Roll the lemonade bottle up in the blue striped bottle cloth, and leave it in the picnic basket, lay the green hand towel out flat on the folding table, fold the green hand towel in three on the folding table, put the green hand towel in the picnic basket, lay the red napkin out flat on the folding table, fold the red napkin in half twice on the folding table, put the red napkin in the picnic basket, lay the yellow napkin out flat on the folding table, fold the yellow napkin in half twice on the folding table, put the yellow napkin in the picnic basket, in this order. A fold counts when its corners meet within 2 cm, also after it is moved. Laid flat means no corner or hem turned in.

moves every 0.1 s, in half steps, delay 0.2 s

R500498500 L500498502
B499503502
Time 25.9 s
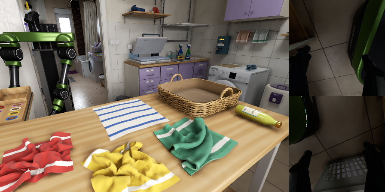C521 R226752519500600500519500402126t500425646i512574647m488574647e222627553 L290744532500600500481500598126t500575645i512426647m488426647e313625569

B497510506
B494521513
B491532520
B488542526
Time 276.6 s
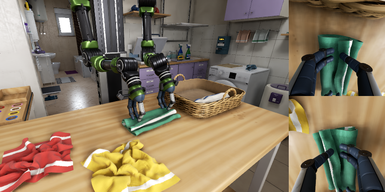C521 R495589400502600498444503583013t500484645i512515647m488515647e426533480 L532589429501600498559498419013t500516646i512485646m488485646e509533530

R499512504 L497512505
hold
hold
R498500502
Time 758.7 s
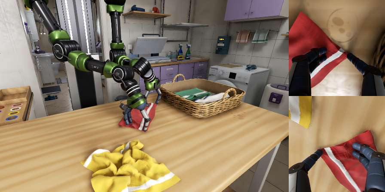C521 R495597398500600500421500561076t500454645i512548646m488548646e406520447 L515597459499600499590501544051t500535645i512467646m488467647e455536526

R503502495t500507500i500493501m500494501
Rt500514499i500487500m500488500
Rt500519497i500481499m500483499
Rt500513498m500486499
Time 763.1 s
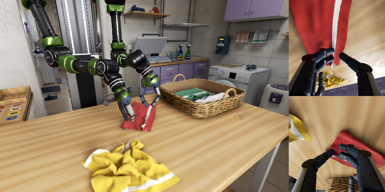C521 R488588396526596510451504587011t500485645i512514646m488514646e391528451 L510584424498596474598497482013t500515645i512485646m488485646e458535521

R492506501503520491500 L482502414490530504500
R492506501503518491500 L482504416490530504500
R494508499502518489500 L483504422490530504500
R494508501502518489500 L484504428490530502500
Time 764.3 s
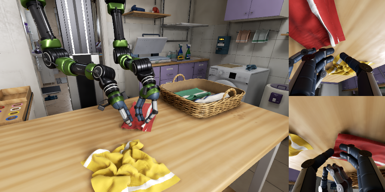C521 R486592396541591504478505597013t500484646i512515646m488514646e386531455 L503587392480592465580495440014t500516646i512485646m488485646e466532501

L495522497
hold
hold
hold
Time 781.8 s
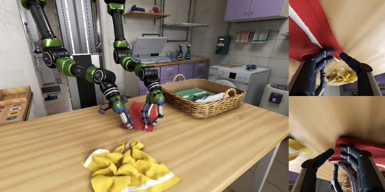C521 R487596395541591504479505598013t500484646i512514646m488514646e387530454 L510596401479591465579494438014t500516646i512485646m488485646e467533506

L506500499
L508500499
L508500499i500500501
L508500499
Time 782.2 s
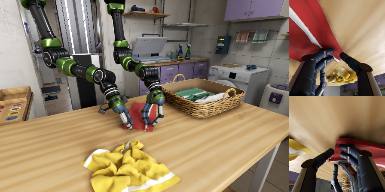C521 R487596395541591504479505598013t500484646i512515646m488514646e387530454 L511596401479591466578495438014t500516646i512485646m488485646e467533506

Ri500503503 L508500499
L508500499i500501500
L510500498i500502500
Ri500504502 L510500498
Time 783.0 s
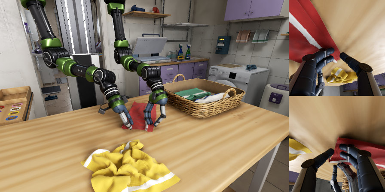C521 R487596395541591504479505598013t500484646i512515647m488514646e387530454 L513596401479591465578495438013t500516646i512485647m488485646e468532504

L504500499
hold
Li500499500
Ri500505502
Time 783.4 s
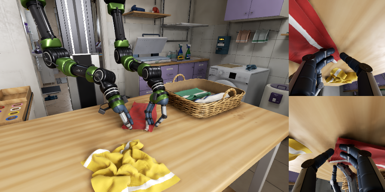C521 R487596395541591504479505598013t500484646i512514647m488514646e387530454 L514596400479591466578495438013t500516646i512486646m488485646e469532504

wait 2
Li500499501
L502500500
L504502499
L506502499
L506502499
R498508500 L508502499
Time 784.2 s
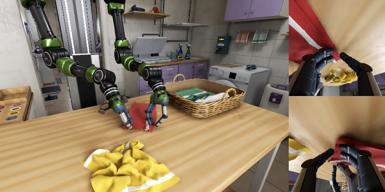C521 R487596395541591504479505598013t500484646i512514647m488514646e387530454 L515596400479591465578495438014t500516646i512485647m488485646e469532504

Ri500506501 L508500499i500501500
hold
hold
R496508503i500505502
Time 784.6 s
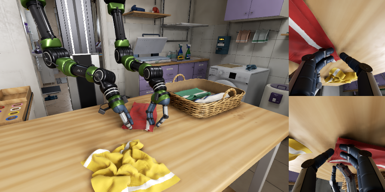C521 R487596395541591504479505598013t500484646i512515646m488514646e387530454 L516596400479591465578495438014t500516646i512484647m488485646e470532503

R496508503
Ri500505503
Li500502500
Ri500505503
Li500502499
Ri500505503
L500498500500498500500
L500494500
L498488500
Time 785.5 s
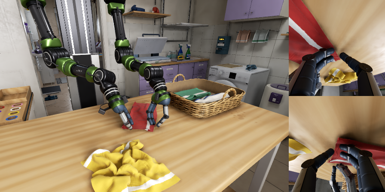C521 R487596395541591504479505598013t500484646i512515646m488514646e387530454 L516596400479591466578495438013t500516646i512486646m488485646e470532503

L498484502498500502500i500499500
L499480504
L499478506
L497476509500500500500
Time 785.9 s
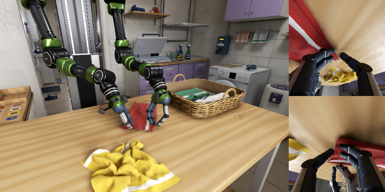C521 R487596395541591504479505598013t500484646i512515646m488514646e387530454 L516595400479591465579495439013t500516646i512486646m488485646e469532503

L496472513
L496468515
Ri500506503 L497470517
L498478512
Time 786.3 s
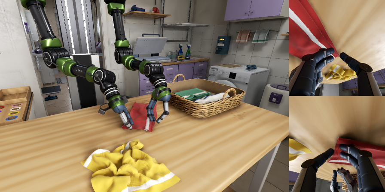C521 R487596395541591504479505598013t500484646i512515646m488514646e387530454 L516591401479591465579495439014t500516646i512485646m488485646e469532504

hold
hold
hold
hold
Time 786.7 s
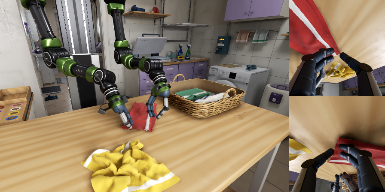C521 R487596395541591504479505598013t500484646i512515647m488514646e387530454 L516587403479591465579495439014t500516646i512485646m488485646e468533506

hold
hold
R496508503 L500500500
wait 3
R496506503t500499500m500501500 L498498502t500501500i500499501m500499501
R496500503t500491500i500516502m500509500 L496494511504496499500t500509499i500491500m500491500
R494492501t500485500i500525501m500515500 L491490520506492497500t500518500i500482500m500482500
R492482501i500527501m500514500 L487488531508488497500t500524500i500476500m500476500
R488476502i500522500 L486488537510486496500t500527500i500473500m500472500
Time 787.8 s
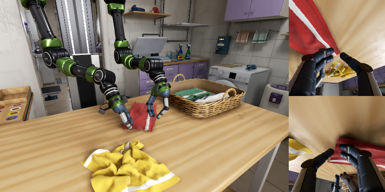C521 R487596395541591504479505598016t500482646i512516647m488516646e387530454 L516587403479591465579495439017t500518646i512483647m488483647e468533507

R486470500498498500500i500508499 L485488543512484496500t500528500i500472500m500472500
R478468502499496504500i500494499 L484492547515482493500
R462466504497494509500i500489499 L482496552519480493500
R442464508496492511500i500490499 L483498556521478492500
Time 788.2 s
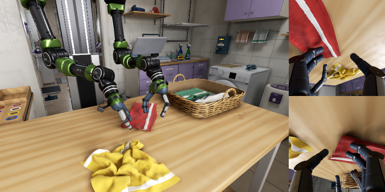C521 R486593395541591504479505598049t500470646i512542648m488530647e385531455 L515585408483593468583497445077t500548646i512454647m488454647e465534510

R423464511494492511500 L484498561523474492500i500498500
R405464516494492513500 L483496566523474492500
R397466517494492513500 L479498568523474492500
R396468519494490513500 L479496568523474494500
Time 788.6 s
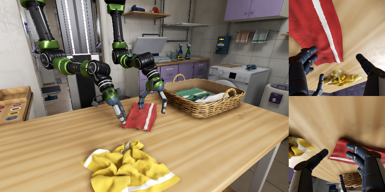C521 R478587396536593504475506597044t500469646i512531646m488530647e380532457 L512585417490597477589499454099t500559646i512443647m488443647e462535514

R400474521494490513500 L475500569521476494500
R404478520494490511500 L475502567518478497500
R404480520494490511500 L471508570514482498500
R404482522493490509500 L469510572512484498500
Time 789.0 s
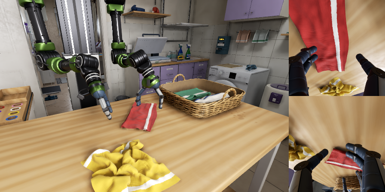C521 R462582398530596502470508595044t500469646i512531646m488530647e369535464 L509585428496599488595500468099t500559646i512442647m488443647e459535519

R406482522493490509500 L469514570512484498500
R413486523493490509500 L470514564512484498500
R422488521493492507500 L476518551510486498500
R435494521493492507500 L482518537510488498500
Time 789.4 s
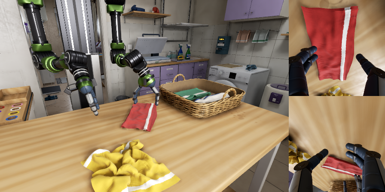C521 R447580401524597500464509593044t500469646i512531646m488530647e359535471 L505586439498600495597501477099t500559646i512442647m488443647e456536526

R444496519495494505500 L487520522506492499500
R450498518495494505500 L490522516
R456498517494496503500 L494524511
R463498518494496503500 L495524509
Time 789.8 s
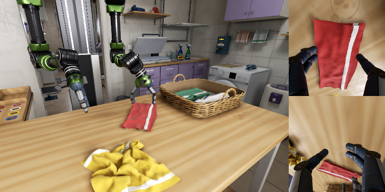C521 R436578404521598497460511591044t500469646i512531646m488530647e351535477 L502589446499600500599501484099t500559646i512442647m488443647e454535530

R470500517494496503500 L497524507
R476500516 L497524505
R486500511496498501500 L498518502
hold
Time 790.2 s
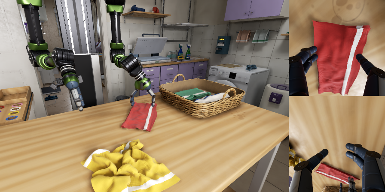C521 R429578407519598495457513590044t500469646i512531646m488530647e346534482 L501593447499600500599501485099t500559646i512442647m488443647e454535531

hold
hold
hold
hold
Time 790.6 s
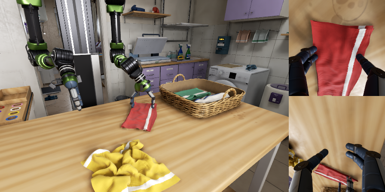C521 R428578408519598494457514589044t500469646i512531646m488530647e344533484 L501596447499600500599501485099t500559646i512442647m488443647e454535531

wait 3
L498500502
L498502502
L498504502
L498506502
R499500504
L500506502
hold
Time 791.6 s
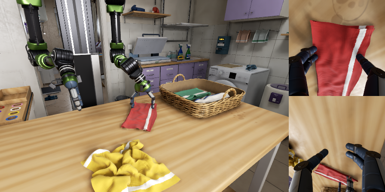C521 R428578408519598494457514589044t500469646i512531646m488530647e344533484 L501596447499600500599501485099t500559646i512442647m488443647e454535531

L500506502
L498506500
L498506502
L498498502m500499500
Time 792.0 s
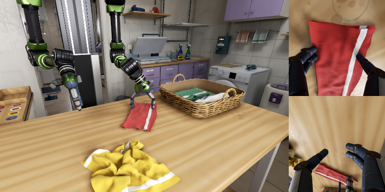C521 R428578408519598494457514589044t500469646i512531646m488530647e344533484 L501597447499600500599501485099t500559646i512442647m488443647e454535531

hold
hold
hold
hold
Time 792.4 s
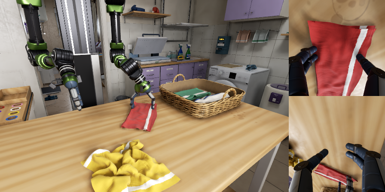C521 R428578408519598494457514589044t500469646i512531646m488530647e344533484 L501597447499600500599501485100t500559646i512442647m488442647e454535531

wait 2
L498502500
hold
L500504500
Lt500500499
hold
L496502503500498502500
L487502508500492502500
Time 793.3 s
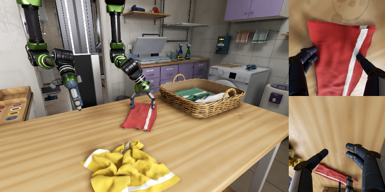C521 R428578408519598494457514589044t500469646i512531646m488530647e344533484 L501597447499600500599501485100t500559645i512442647m488442647e454535531

L478502512500484500500t500499500
L468502517500478500500
L464502518500476500500t500498501m500500499
L465502520500476500500
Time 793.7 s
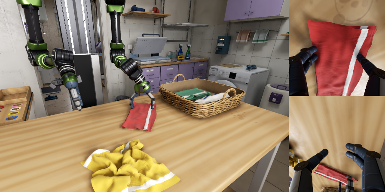C521 R428578408519598494457514589044t500469646i512531646m488530647e344533484 L500597448499600500599501488101t500560645i512442647m488442647e454535531

L465502520500476500500
L465502522500476500500
L465502522500474502500
L467504522500474502500m500500501
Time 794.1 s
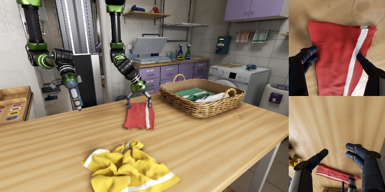C521 R428578408519598494457514589044t500469646i512531646m488530647e344533484 L494597450499600500600501501100t500559645i512442647m488442646e454535533

L467502522500474502500t500499501
L467502522502476502500i500500499
L465502524502476502500t500498501
L465504524500476502500
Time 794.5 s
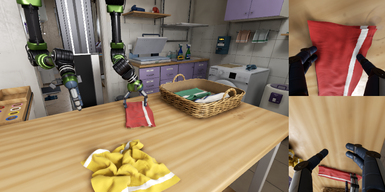C521 R428578408519598494457514589044t500469646i512531646m488530647e344533484 L490597453499600499599501514101t500560645i512442647m488442647e454535535

L468504526500476502500i500500501
L468502526500478502500t500497501i500500501
L468502526500478502500
L468502526500480502500
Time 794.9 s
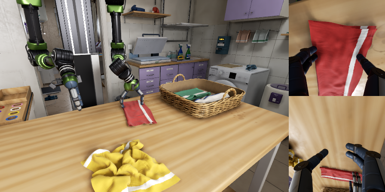C521 R428578408519598494457514589044t500469646i512531646m488530647e344533484 L485597456499600499596501527101t500560646i512442646m488442647e454535537

L468504526500480502500t500498500
L468502528500480502500t500495500i500504500m500504500
L470502527500480502500t500490501i500508501m500507501
L470502529500480502500t500489501i500509501m500509501
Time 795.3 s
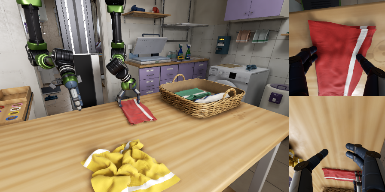C521 R428578408519598494457514589044t500469646i512531646m488530647e344533484 L480597460500600499593501537100t500559646i512442647m488442647e455534539

L472502529500482502500t500492500i500506500m500506500
L472504529500486502500t500496500
L473504531500490502500i500502499m500502499
L473502531500492502500t500498500i500502500m500502500
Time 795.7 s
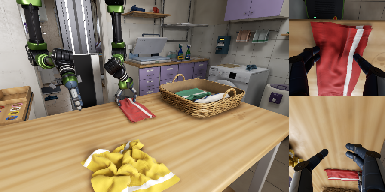C521 R428578408519598494457514589044t500469646i512531646m488530647e344533484 L476597464500600499588501547084t500550646i512450647m488450648e455534541

L475502531t500499500
Li500501500m500501500
hold
L495502507500498502500
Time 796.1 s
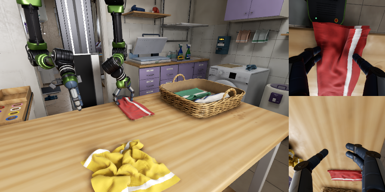C521 R428578408519598494457514589044t500469646i512531646m488530647e344533484 L472597468500600500586500551080t500549646i512452647m488452647e456533545

hold
hold
hold
hold
hold
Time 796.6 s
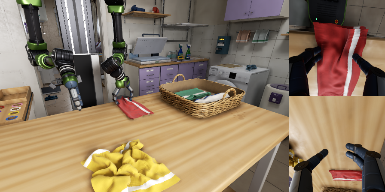C521 R428578408519598494457514589044t500469646i512531646m488530647e344533484 L470597469500600500586500552079t500549646i512453647m488453647e456533546

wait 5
L500500502500500500500
hold
hold
hold
Lt500501500i500499500m500499500
Lt500504500i500495500m500495500
Lt500509500i500490500m500491500
Lt500511500i500489500m500489500
Lt500510499
Lt500507499
hold
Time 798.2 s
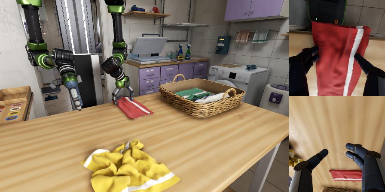C521 R428578408519598494457514589044t500469646i512531646m488530647e344533484 L471597469500600500586500552094t500556646i512445647m488445647e456533546

Lt500501500
L498498500t500499500
Lt500498500
hold
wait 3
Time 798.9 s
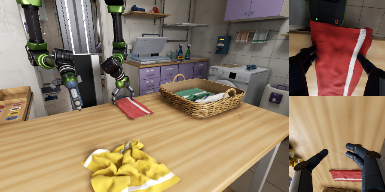C521 R428578408519598494457514589044t500469646i512531646m488530647e344533484 L470597469499600500586501552102t500561645i512441647m488441647e456533546

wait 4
L498502502
L498502502498500502500
L499502504
L497502507
hold
L495500507
L495500507
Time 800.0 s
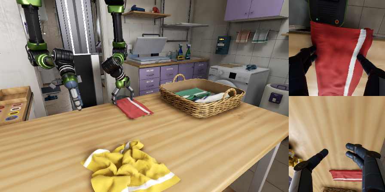C521 R428578408519598494457514589044t500469646i512531646m488530647e344533484 L470597470499600499586501552103t500561645i512441647m488441647e456533547

L495500507
Lt500499501
hold
hold
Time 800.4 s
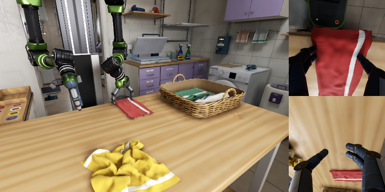C521 R428578408519598494457514589044t500469646i512531646m488530647e344533484 L470597470499600499586501552103t500561645i512441647m488441647e456533547

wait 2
R499498504 L500490502
R497498509 L500480502
R496498513 L500470502500500500500
R494498515 L498466502500502498500
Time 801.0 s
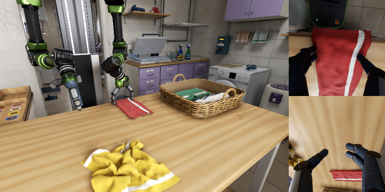C521 R428578408519598494457514589044t500469646i512531646m488530647e344533484 L469597471499600499586501552102t500560646i512441647m488441647e456533548

L498474502
hold
hold
hold
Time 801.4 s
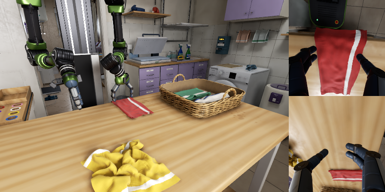C521 R427578410519598493456514589044t500469646i512531646m488530647e343533485 L469592471499600499586501551102t500560646i512441647m488441647e457533548

hold
R497500509495500497500t500495500i500504500m500504500 L498488498499514496500t500498500i500503500m500503500
R495500517491498495500t500491500i500508500m500509500 L495476495499526492500t500490500i500511500m500511500
R490500528487498494500t500491500i500508500 L492466491498538488500
R489500534487496494500 L490462487498542486500t500490500i500511500m500511500
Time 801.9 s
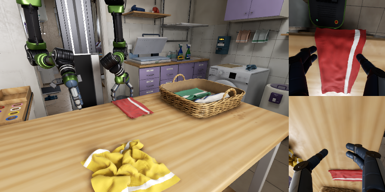C521 R427578411520598493457515589047t500467646i512532646m488532647e342533485 L469591470500600499588500548100t500559646i512442647m488442647e457533548

R488500536487496494500 L488462486498544486500t500490500i500511500m500511500
R488500536487496492500 L485464484498544486500t500490500i500509500m500510500
R490500536487498492500 L483468483498544486500t500494499i500505499m500505499
R490502536487498492500 L481474483498544486500t500499500i500502500
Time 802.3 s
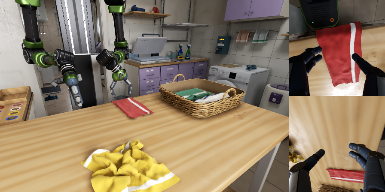C521 R425578416523596486456523587061t500460646i512538646m488539647e335530488 L468585468507600497596494527073t500546646i512456647m488456647e459532550

R492502536487498494500 L479478485495542485500t500495499i500505499m500505499
R493500534487498494500 L480482489493542485500t500484498i500513499m500513499
R495500533489498494500 L478486489491542483500t500495499i500503500m500503500
R495500531489498494500 L478488491491542485500t500503501i500497501m500497501
